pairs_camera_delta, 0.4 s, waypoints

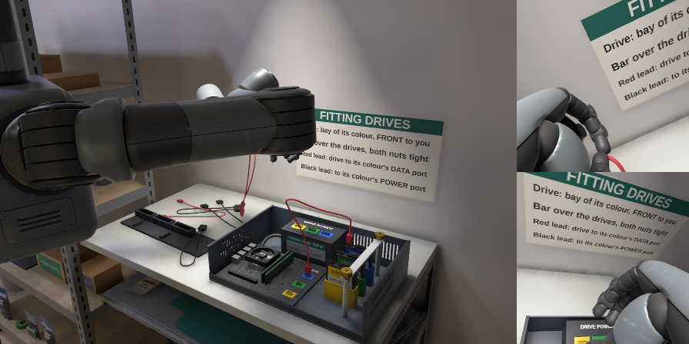R 60 -42 1099, -16 84 51, 89 -9 44, 26, tips 17 26 124, 25 68 125, 6 68 124, -13 40 67. L -14 -66 1308, 28 92 28, -51 39 -77, 0, tips 17 -38 107, 24 -51 109, 6 -45 65, -13 -42 58. Base. Camera 636, -3 -94 -34

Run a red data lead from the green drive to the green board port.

R: position x=-54 y=+28 z=+59 rotation rx=+2.0 ry=+5.8 rz=+5.8 grip=-1 thumb thumb_x=+0 thumb_y=+0 thumb_z=+0 index index_x=+0 index_y=+0 index_z=+0 middle middle_x=+0 middle_y=+0 middle_z=+0 ring ring_x=+0 ring_y=+0 ring_z=-1 | L: position x=-69 y=-18 z=-43 rotation rx=-2.3 ry=-8.3 rz=-5.5 thumb thumb_x=+0 thumb_y=-4 thumb_z=-1 index index_x=-1 index_y=+4 index_z=-3 middle middle_x=+0 middle_y=+0 middle_z=+0 ring ring_x=+0 ring_y=+1 ring_z=+1
